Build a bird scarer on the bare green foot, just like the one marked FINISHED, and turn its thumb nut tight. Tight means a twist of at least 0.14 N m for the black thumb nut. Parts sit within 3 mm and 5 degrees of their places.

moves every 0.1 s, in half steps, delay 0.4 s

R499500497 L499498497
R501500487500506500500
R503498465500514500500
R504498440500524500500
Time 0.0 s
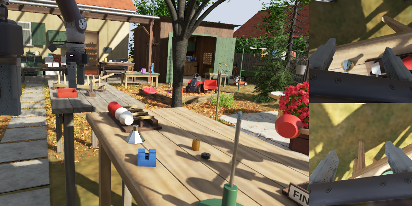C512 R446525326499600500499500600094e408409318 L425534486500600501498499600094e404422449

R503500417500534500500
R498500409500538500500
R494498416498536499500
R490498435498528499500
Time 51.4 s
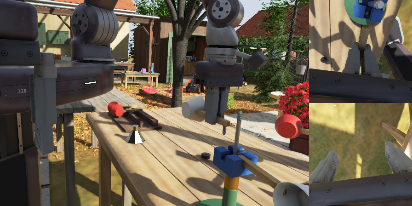C512 R463525302500600501577500563094e432410328 L535536378500600499408500460011e500424401

hold
hold
L498498503
hold
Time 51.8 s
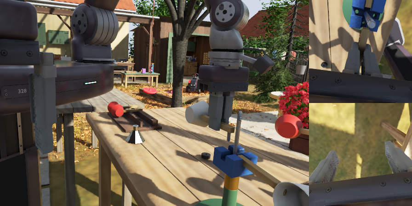C512 R462525302500600501577500563094e432410328 L536537376501600498408500461011e501425400

L498498503
hold
hold
L499504497
L500512496502500501500
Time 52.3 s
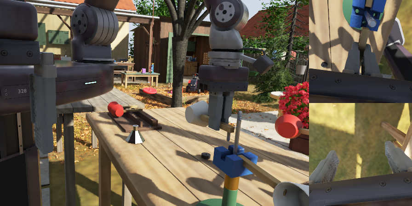C512 R463525302500600501577500563094e432410327 L536537376501600498408500461011e501424400

L500516496503500502500
L500518496
L499516497
L498512499
L497510501
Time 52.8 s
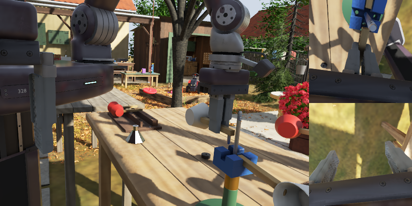C512 R463525302500600501577500563094e432410327 L536540375500600500408500461011e502427399

L499510502
L499510502
L499508502
L497504501
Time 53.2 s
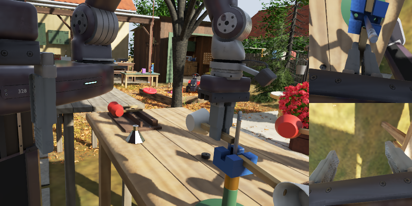C512 R463525302500600501577500563094e432410328 L536543374500600500408500461011e504429397

hold
hold
L499498502
L499500502
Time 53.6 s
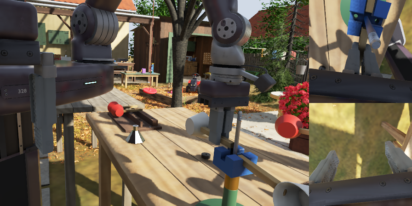C512 R463525302500600501577500563094e432410328 L536545374500600500408500461011e505430397

L499508502
L499516502
L499518502
L499516502
hold
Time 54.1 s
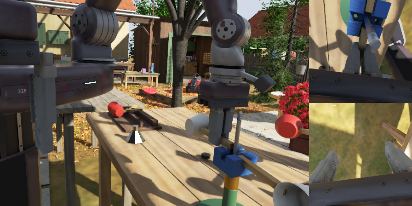C512 R463525302500600501577500563094e432410328 L536546374500600500408500461011e505431396

hold
L496500503
hold
hold
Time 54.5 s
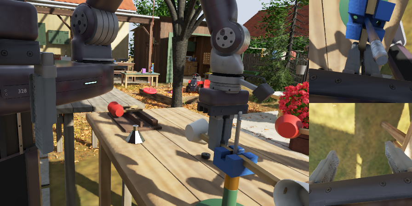C512 R463525302500600501577500563094e432410328 L536549374500600500408500461011e506433395

L499500502502500501519
L499498502500500500500
hold
L499492502
L499470502
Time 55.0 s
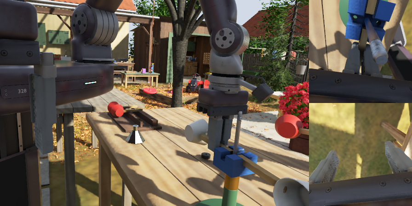C512 R463525302500600501577500563094e432410327 L536549374500600500408500461012e506433395

L499448502
L498444508500498500500
L493452521500494500500
L485460551500486500500
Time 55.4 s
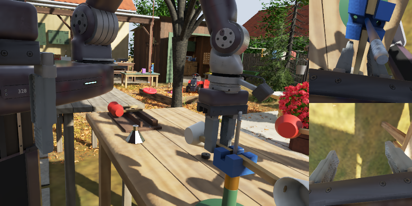C512 R463525302500600501577500563094e432410328 L536548375500600500408500461030e505431396

L477466581500480500500
L470476607502474501500
L466486623502470501500
L464494629500468500500
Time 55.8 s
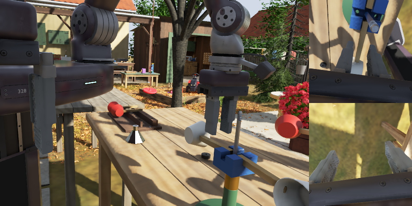C512 R463525302500600501577500563094e432410327 L535536380500600499410500456030e500423402

L463502628502470501500
L463508628502470501500
L464512626502470501500
L464514626502470501500
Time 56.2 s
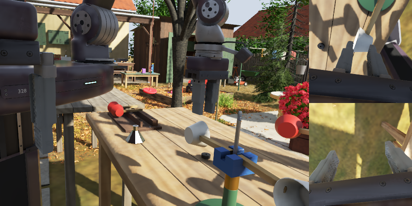C512 R463525302500600501577500563094e432410327 L529533401500600499419500441030e494416416

L463516628503470499500
L463520628503468499500
L461522627503468499500
L461522627502470501500
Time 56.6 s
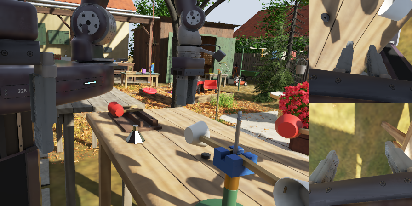C512 R463525302500600501577500563094e433410327 L522535427500600498434499424030e492415431

L461524627503470502500
L461526627504470500500
L461526627504470500504
L459526626503468499500
